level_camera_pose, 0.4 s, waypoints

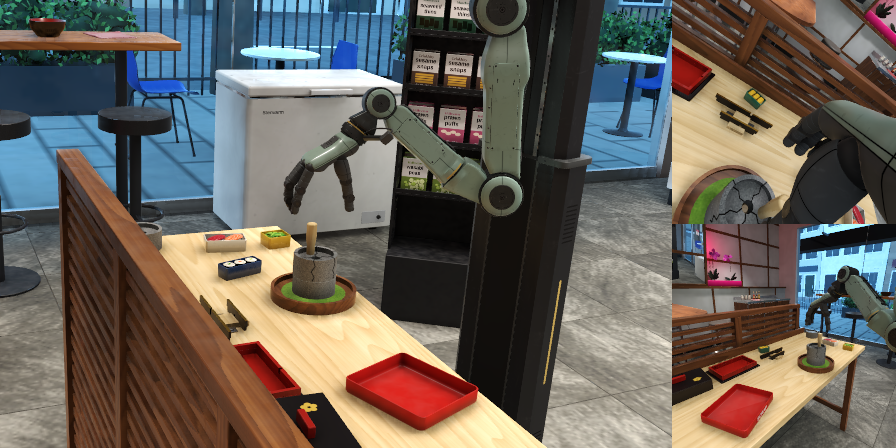R 7 574 1869, 0 100 -1, -96 0 -29, 110, tips 19 -9 148, 27 121 150, 5 120 150, -16 122 145. Camera 805, 2 31 95, 100 -7 0
R502644717500600499404500471110t500500500i500500500m500500500r500500500

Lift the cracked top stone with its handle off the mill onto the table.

R500668720500600499404500470110
